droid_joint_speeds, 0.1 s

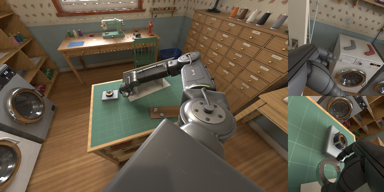R joints 80 67 -107 101 56 -32 18, 535 -320 94, 9 -18 -98, 86 51 -2, 35, tips 12 7 105, 13 70 105, 5 38 52, -9 35 47, -18 35 43. L joints 76 117 -48 136 66 -70 129, 388 463 473, 81 -18 -56, -18 -98 6, 81, tips 13 10 103, 18 -89 104, 3 -89 105, -11 -90 102, -24 -88 86. Torso joints 772. Base. Head -47 50. Camera 105 -57 638, 44 -48 -76, -73 -68 0

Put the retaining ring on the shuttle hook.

[-0.05, -0.80, 0.27, -0.91, 0.19, -0.42, 0.75, 0.76, 0.000, 0.000, 0.000, 0.000, 0.000, 0.000, 0.000, 0.000, 0.000, 0.000, 0.000, 0.000, 0.000, 0.000, 0.000, 0.00, 0.00, 0.00, 0.00, 0.01, 0.00, 0.00, 0.00, 0.000, 0.000, 0.000, 0.000, 0.000, 0.000, 0.000, 0.000, 0.000, 0.000, 0.000, 0.000, 0.000, 0.000, 0.000, -0.001, 0.000, 0.000, 0.00, 0.00, 0.00]
